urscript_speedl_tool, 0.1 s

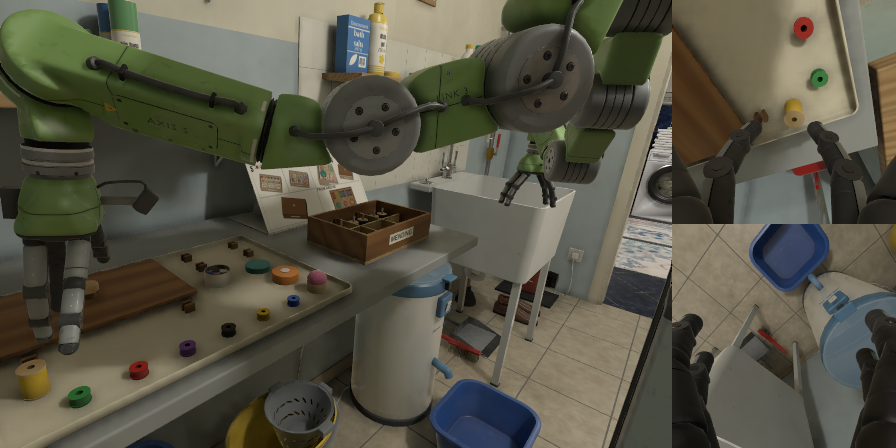R 615 269 1158, 0 100 0, -100 0 -8, 126, tips 18 -74 147, 18 74 147, -18 74 147, -18 -74 147. L -287 232 379, -7 100 -3, 39 0 -92, 126, tips 18 104 127, 18 -105 127, -18 -28 155, -18 31 155. Base. Camera 331, 1 31 95, 100 -5 0

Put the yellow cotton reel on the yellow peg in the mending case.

speedl(in_tool([0.003, 0.003, -0.003, 0.00, 0.00, 0.00]), a=5) # right
rq_move(0) # right
set_thumb([0.000, 0.000, 0.000]) # right
set_index([0.000, 0.000, 0.000]) # right
set_middle([0.000, 0.000, 0.000]) # right
set_ring([0.000, 0.000, 0.000]) # right
speedl(in_tool([-0.068, 0.047, 0.056, 0.00, 0.00, 0.00]), a=5) # left
rq_move(0) # left
set_thumb([0.000, 0.000, 0.000]) # left
set_index([0.000, 0.000, 0.000]) # left
set_middle([0.000, 0.000, 0.000]) # left
set_ring([0.000, 0.000, 0.000]) # left
set_base([0.000, 0.000, 0.00])
